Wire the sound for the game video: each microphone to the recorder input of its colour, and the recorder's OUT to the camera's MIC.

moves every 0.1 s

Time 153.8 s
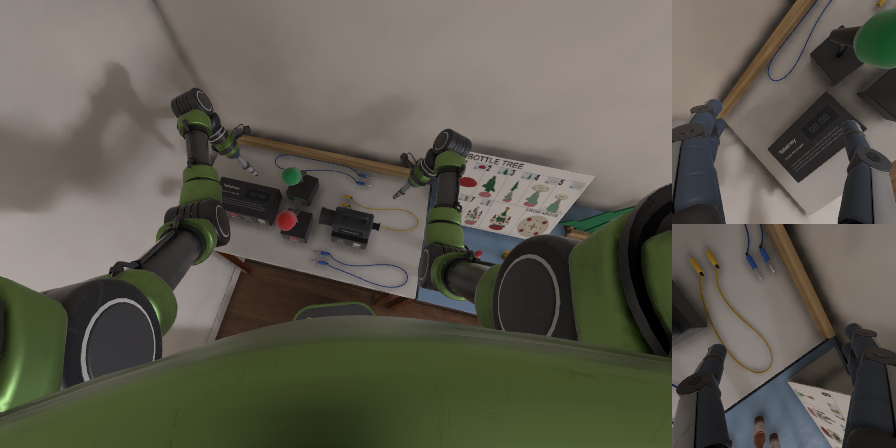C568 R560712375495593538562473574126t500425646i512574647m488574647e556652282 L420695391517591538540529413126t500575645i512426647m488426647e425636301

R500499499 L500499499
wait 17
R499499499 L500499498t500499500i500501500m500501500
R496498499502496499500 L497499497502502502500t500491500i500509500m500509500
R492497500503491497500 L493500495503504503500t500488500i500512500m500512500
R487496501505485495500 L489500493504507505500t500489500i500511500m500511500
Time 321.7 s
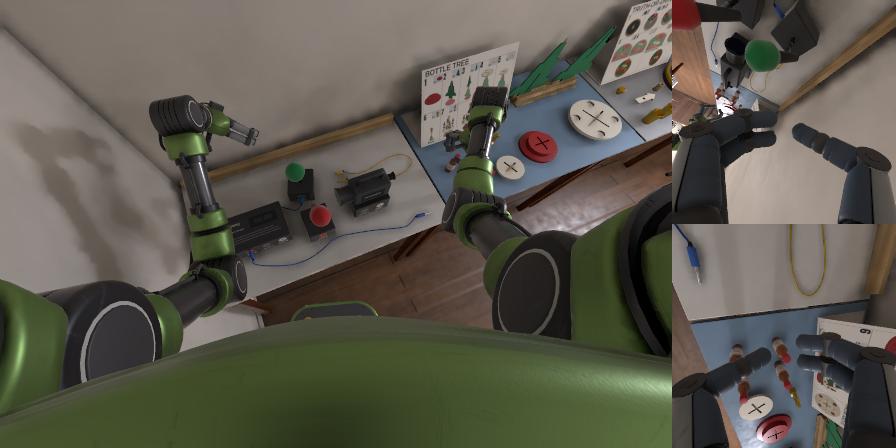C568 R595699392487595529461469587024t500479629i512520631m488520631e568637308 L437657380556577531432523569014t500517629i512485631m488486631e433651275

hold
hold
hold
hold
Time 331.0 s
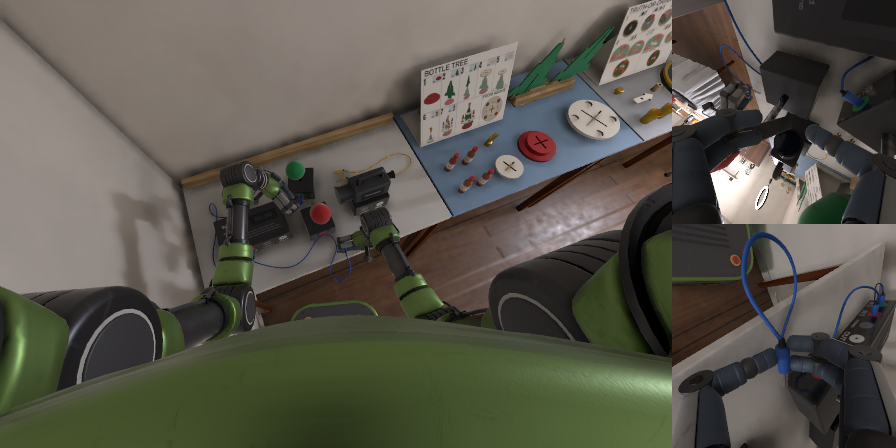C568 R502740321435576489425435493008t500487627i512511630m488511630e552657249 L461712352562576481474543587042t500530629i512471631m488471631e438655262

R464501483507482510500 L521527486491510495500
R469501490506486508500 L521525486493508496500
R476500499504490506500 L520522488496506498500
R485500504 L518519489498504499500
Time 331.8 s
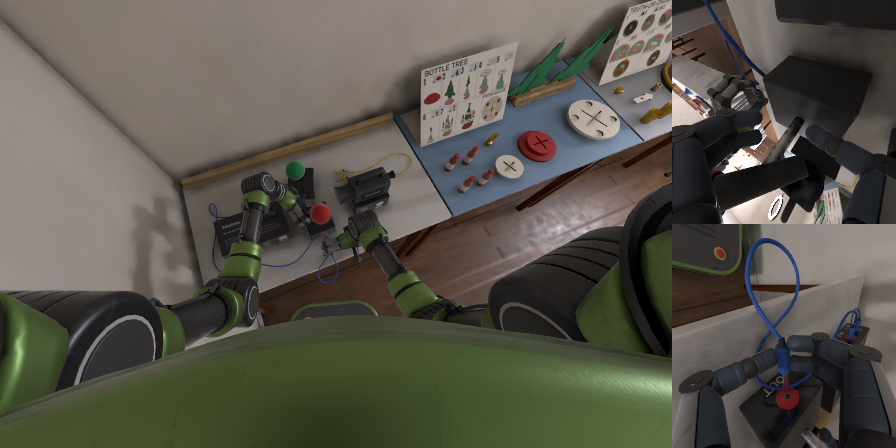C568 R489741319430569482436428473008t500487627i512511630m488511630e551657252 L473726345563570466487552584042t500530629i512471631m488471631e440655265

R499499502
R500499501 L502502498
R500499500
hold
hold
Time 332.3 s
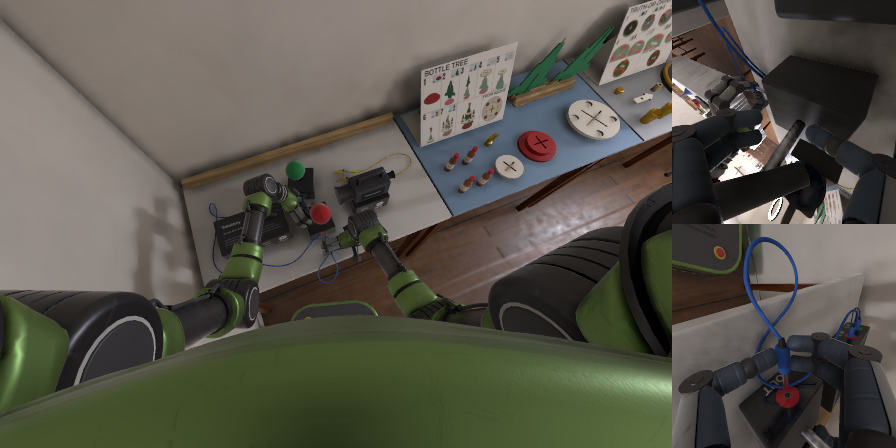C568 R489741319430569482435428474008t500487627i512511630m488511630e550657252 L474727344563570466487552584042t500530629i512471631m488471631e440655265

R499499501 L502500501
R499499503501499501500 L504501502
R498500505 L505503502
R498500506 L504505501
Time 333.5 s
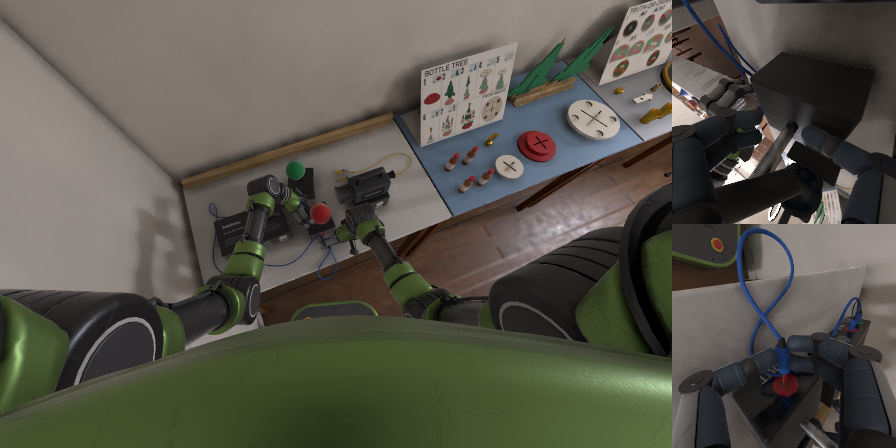C568 R486741325430569482436428472008t500487627i512511630m488511630e548657258 L476730346563571468487551585038t500526627i512471631m488471631e441654267

Lt500508504
Lt500509505
Lt500510505
L502505495t500511505
R500499501t500516489i500485491m500487493 L502506495t500511505
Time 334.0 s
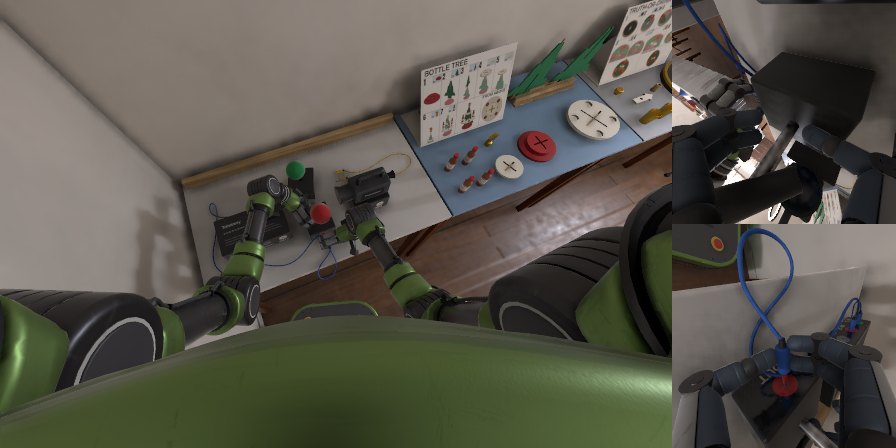C568 R486741325430569482436428472007t500487627i512511630m488511630e548657258 L476729346563571468486550585038t500526628i512471631m488471631e441654267

R498499504t500518486i500483489m500484491 L503508494t500512505
R497499507t500518486 L504510493t500513505
R496499509t500518488 L504512493t500514506
R496499510t500517489i500482489 L504512492
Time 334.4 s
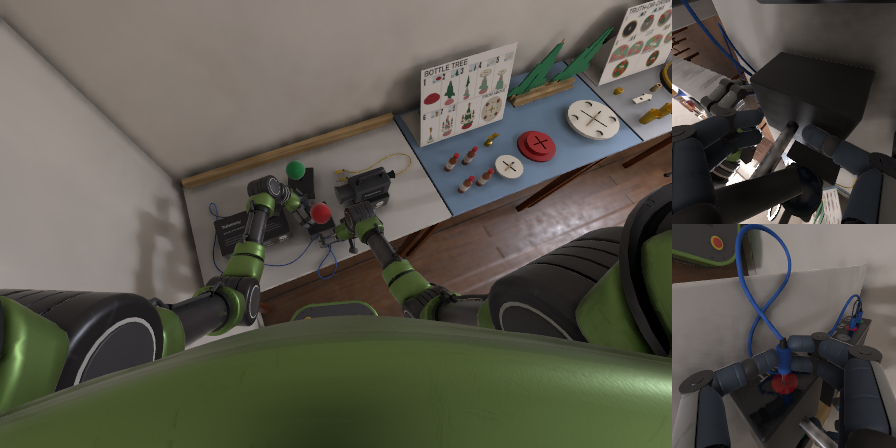C568 R486741327430569482436428472006t500488625i512512630m488511630e547657260 L476730347563572469486549586038t500526628i512471631m488471631e441654267

R496499512m500484490 Lt500516506
R495499513 L504512491
R495499513 Lt500517506
R496499511 Lt500518507
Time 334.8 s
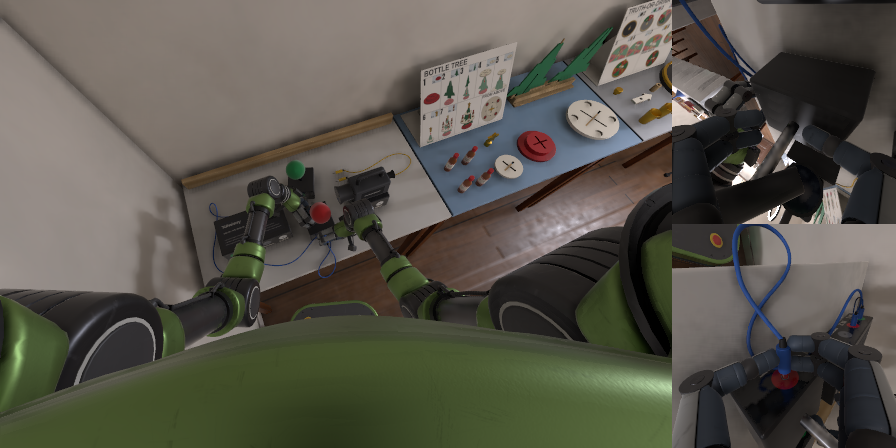C568 R485741329430569482436428472006t500488625i512512631m488511630e546657263 L476730347562572470486549586039t500527628i512471631m488471631e441655267

R495498511 L505512491
R495498513 Lt500519507
R494498514 L505513491t500519507
R494498515 Lt500519507
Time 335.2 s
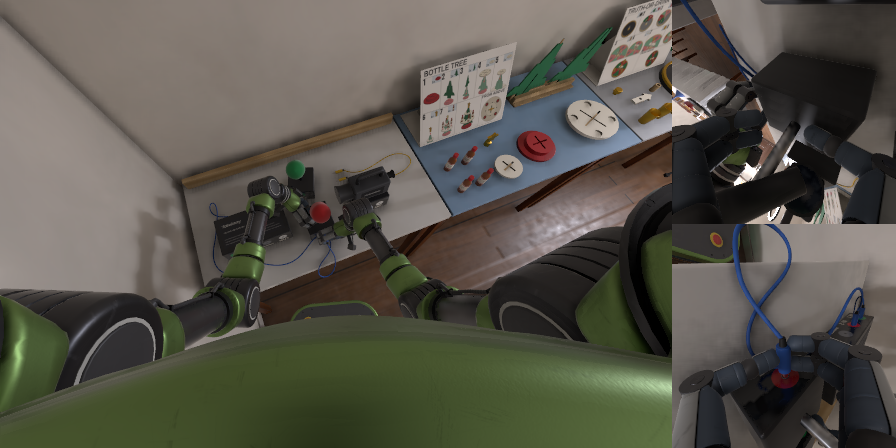C568 R484741331430569482436428472006t500488625i512512631m488511630e546657264 L476729347562572470485548586040t500528628i512471631m488471631e440655268

Lt500520507
hold
hold
hold
R498498505 L504513493
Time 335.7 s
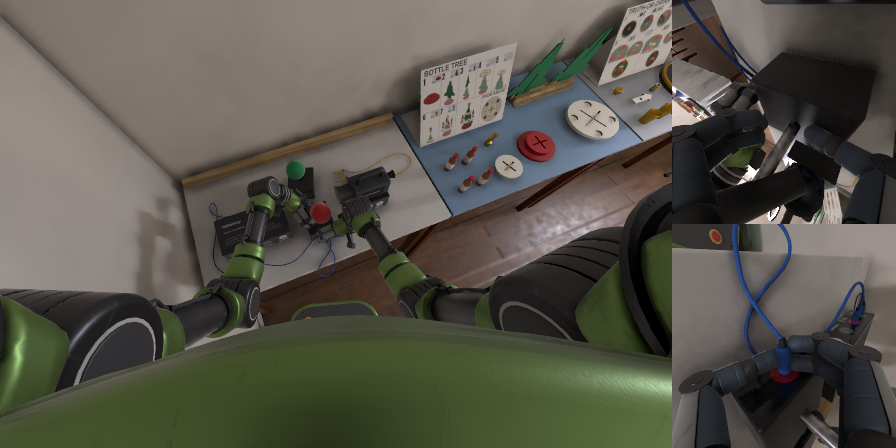C568 R484741332430569482436428472006t500488625i512511631m488511630e545656265 L476729347562572470485548586040t500528628i512471631m488471631e441655267

R498498503 L503512495
R499499501 L502512496
R500499500 L502511497
hold
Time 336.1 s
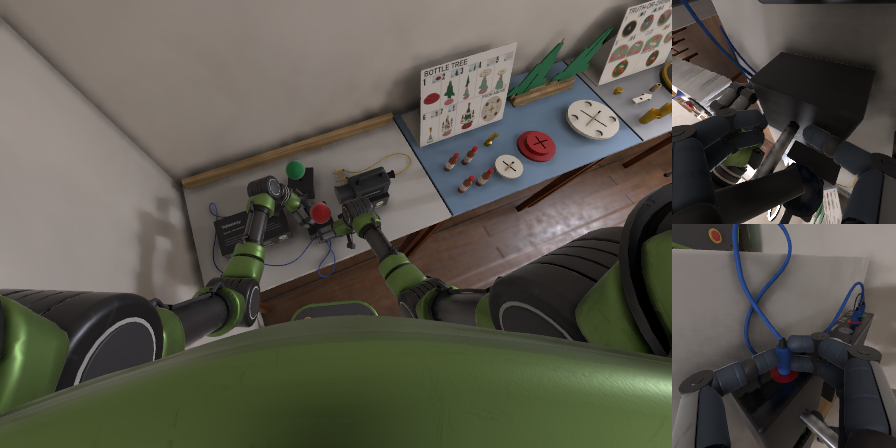C568 R484741331430569482436428472006t500488626i512511631m488511630e545657264 L475729347562572469486549586039t500527628i512471631m488471631e440655267

Rt500513491i500487492m500487492 Lt500522507
Rt500505498i500495498m500495498
Rt500499500i500501500m500501500 Lt500523507
R500500500t500498500i500502500m500502500
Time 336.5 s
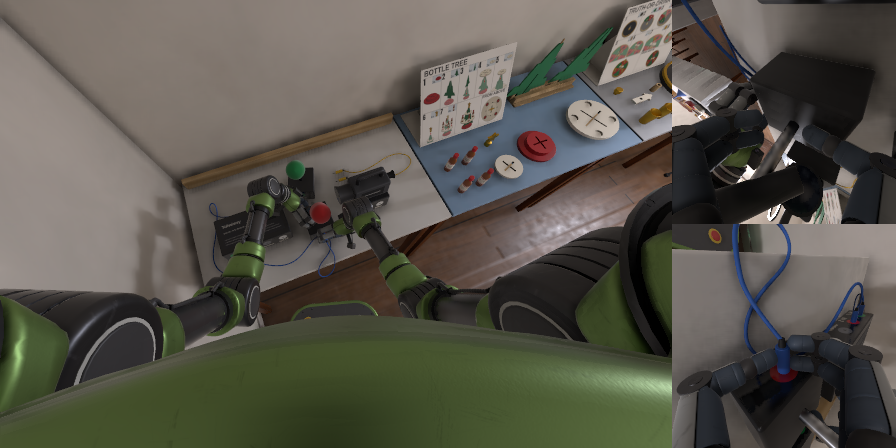C568 R484741331430569482436428472009t500486626i512512631m488512631e545657264 L475729347562572469486549586039t500527628i512471631m488471631e440654267

Rt500498499i500503499m500503499 Lt500524507
Rt500498499i500503499m500503499 L502511496t500524506
Rt500498500
Rm500502500 Lt500525506
hold
R501500498
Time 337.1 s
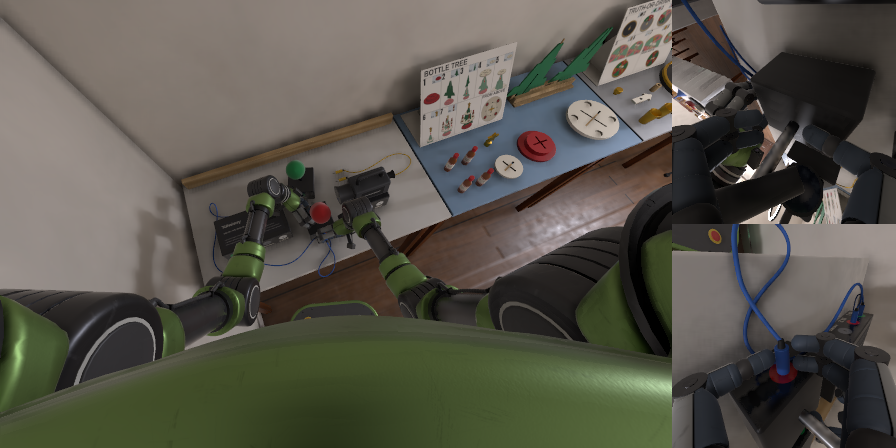C568 R484741331430569482436428472016t500483626i512516630m488516630e545657264 L476729347563572469486549586039t500527628i512471631m488471631e441654268

R502500496t500500503i500496500m500496500 Lt500526506
R502500496t500501503i500495500
Ri500495500m500495500
Rt500503501i500495500m500495500 Lt500527506
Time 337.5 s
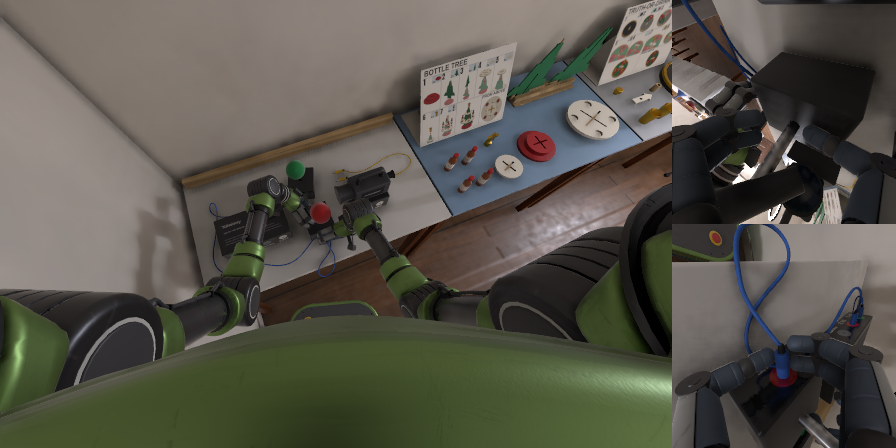C568 R484741330430569482436428472012t500483629i512512631m488512630e546657263 L476729347563572469486549586039t500527628i512471631m488471631e441654268

Rt500499501i500495500m500495500 Lt500527505
R500501501i500495500m500501500
Rt500501500i500498500m500499500 Lt500527505
Rt500510495i500495497m500493497 Lt500527505
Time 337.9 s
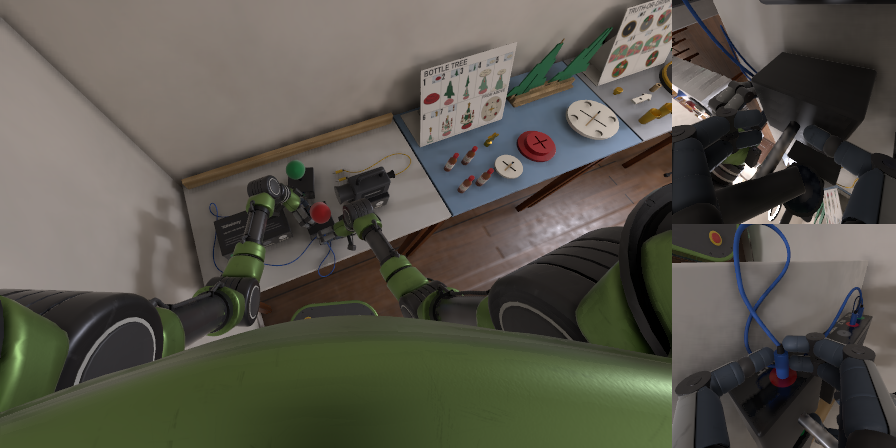C568 R484741330430569482436428472010t500482630i512507631m488511631e546657263 L476729347563572469486549586040t500528628i512471631m488471631e440654268

Rt500518488i500490492m500487492 Lt500527505
Rt500523483i500484489m500482489
Rt500521484
Rt500520485 Lt500528505
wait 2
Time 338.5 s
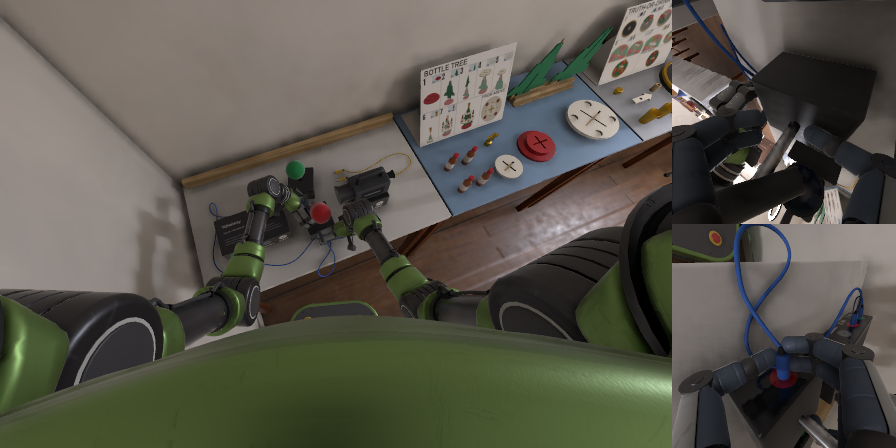C568 R484741330430569482436428472005t500486628i512506629m488510630e546657263 L476729347563572469486549586040t500528628i512471631m488471631e440654268

hold
hold
R500500503
R500501504
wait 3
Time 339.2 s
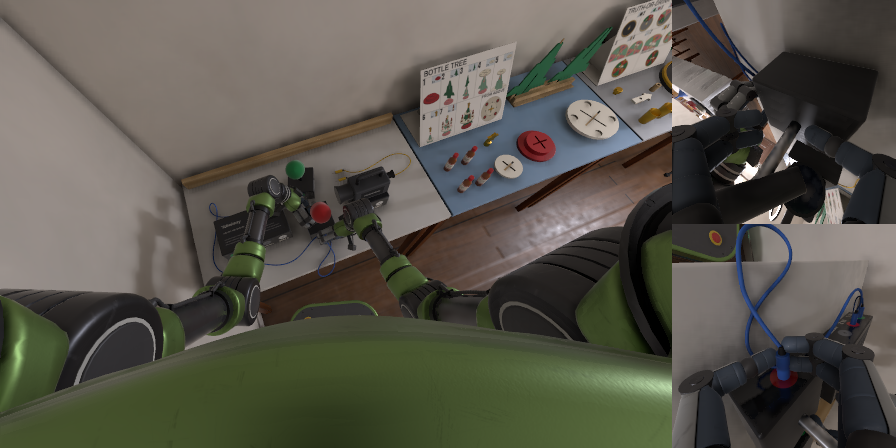C568 R484741330430569482436428472005t500486627i512506629m488510630e546657264 L476729347563571469487549586041t500529628i512471631m488471631e440654268

hold
R498500505500500500500 L500512494
R497500507 L502512491
R496500509 L503513490t500526505
R496500510 L503513490
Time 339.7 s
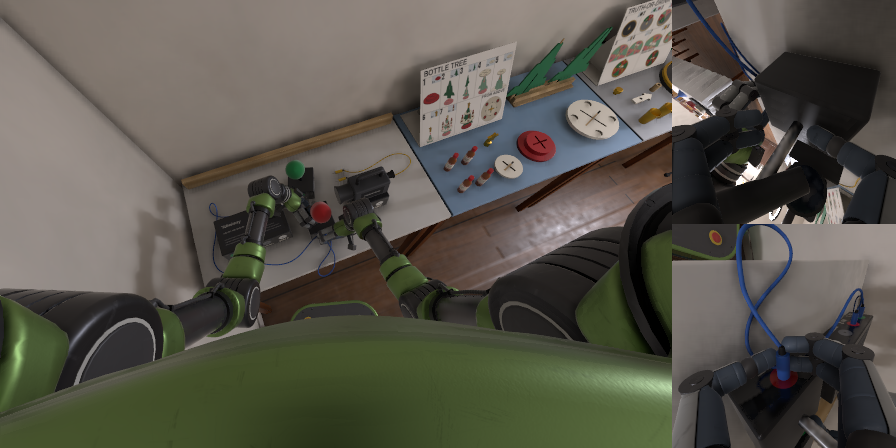C568 R484741331430569482436428472004t500486627i512506630m488510630e545657264 L476729347563572469486549586044t500532628i512471631m488471631e440655267

L503514490t500523505
Lt500521506
Lt500519506
Lt500518506
Lt500516506
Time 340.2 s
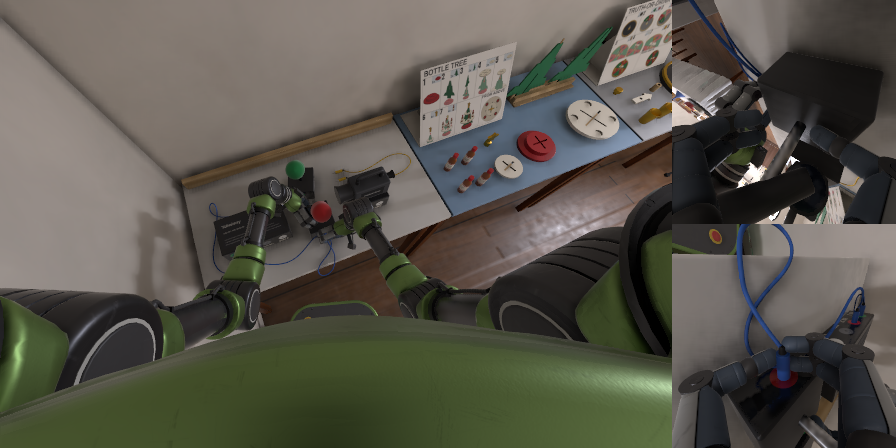C568 R484741331430569482436428472004t500487627i512507630m488510630e545657265 L477729347563572471486547587046t500534628i512471631m488471631e440655266

Lt500515507
Lt500514507
Lt500513507
R496499506 Lt500512507
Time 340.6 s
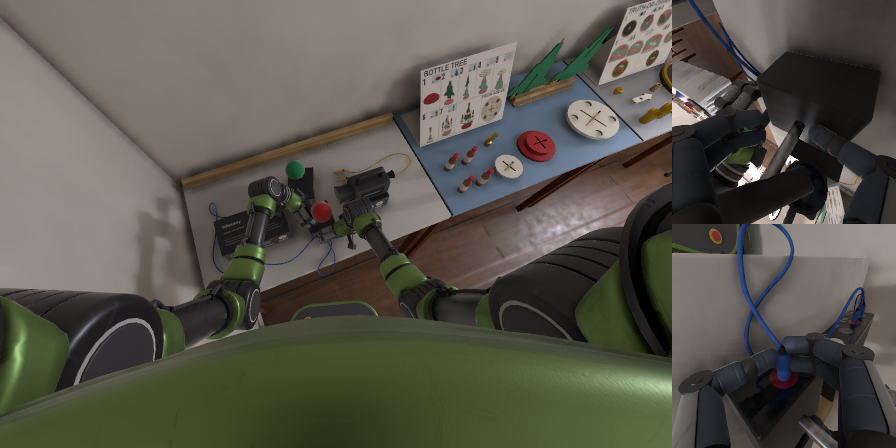C568 R484741331430569482436428472004t500487627i512507630m488510630e545657264 L477728347563572471486547587045t500533629i512471631m488471631e440655266

hold
Lt500512506
Lt500512506
R496499505 L501515489t500511506
R497499504 L500512490
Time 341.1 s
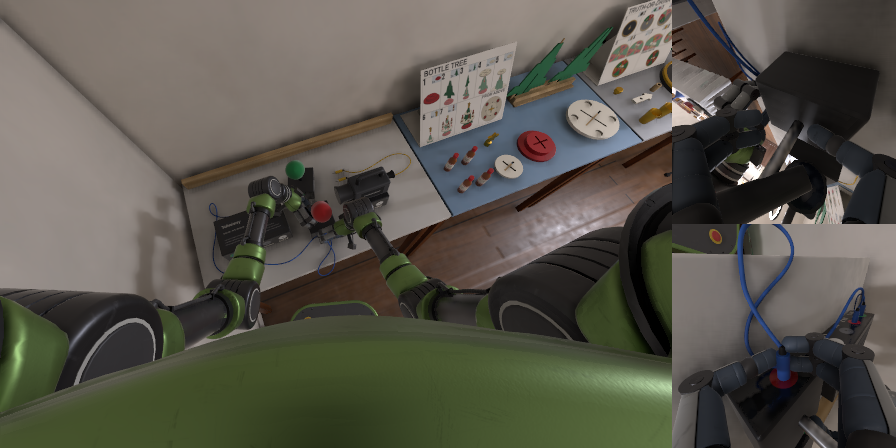C568 R484741331430569482436428472004t500487627i512507630m488510630e545657264 L476728347563572471486547587044t500532630i512471631m488471631e440655266

R498500502 L500510492t500511505
R499500501 L499508493t500510505
R500500500 L499507494
hold
